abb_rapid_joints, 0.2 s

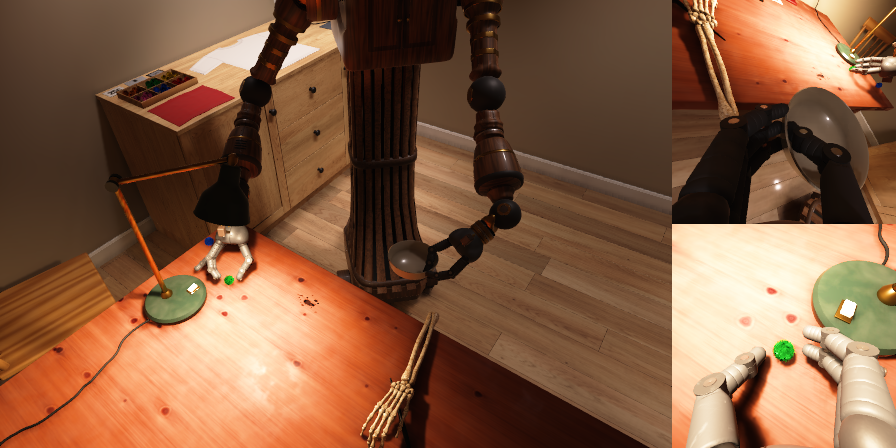R joints -8 34 71 -153 21 -83, 514 -562 27, 69 -20 -69, -21 -97 7, 42, tips 0 -30 144, 23 30 146, 0 29 146, -23 101 131. L joints 37 -6 27 63 -60 10, 653 -27 86, 23 -84 -50, -83 -44 36, 0, tips 0 7 144, 23 -4 145, 0 -7 146, -23 -4 145. Torso joints 884. Camera 1412 -310 955, -75 5 -66, 12 99 -6
T_ROB_R: MoveAbsJ [-8.2,33.9,71.2,-153.3,20.6,-82.7], vmax, fine, tool0;
T_ROB_R: g_MoveTo 41.7;
T_ROB_R: Set_thumb [0.0,-30.3,144.3];
T_ROB_R: Set_index [23.0,29.6,145.7];
T_ROB_R: Set_middle [0.0,29.1,146.1];
T_ROB_R: Set_ring [-23.0,100.8,130.8];
T_ROB_L: MoveAbsJ [36.9,-5.9,26.8,63.5,-60.1,9.8], vmax, fine, tool0;
T_ROB_L: g_MoveTo 0.0;
T_ROB_L: Set_thumb [0.0,7.5,144.0];
T_ROB_L: Set_index [23.0,-3.9,145.3];
T_ROB_L: Set_middle [0.0,-7.2,146.3];
T_ROB_L: Set_ring [-23.0,-3.7,144.9];
Set_torso [884.4];

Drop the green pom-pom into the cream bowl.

T_ROB_R: MoveAbsJ [-6.7,33.1,68.6,-151.9,19.7,-85.4], vmax, fine, tool0;
T_ROB_R: g_MoveTo 21.8;
T_ROB_R: Set_thumb [0.0,-19.3,145.3];
T_ROB_R: Set_index [23.0,18.6,146.7];
T_ROB_R: Set_middle [0.0,18.1,147.1];
T_ROB_R: Set_ring [-23.0,102.5,129.2];
T_ROB_L: MoveAbsJ [37.5,-5.9,25.8,63.8,-60.1,9.4], vmax, fine, tool0;
T_ROB_L: Set_thumb [0.0,-13.7,131.9];
T_ROB_L: Set_index [23.0,5.5,140.3];
T_ROB_L: Set_middle [0.0,8.6,139.2];
T_ROB_L: Set_ring [-23.0,9.0,138.9];
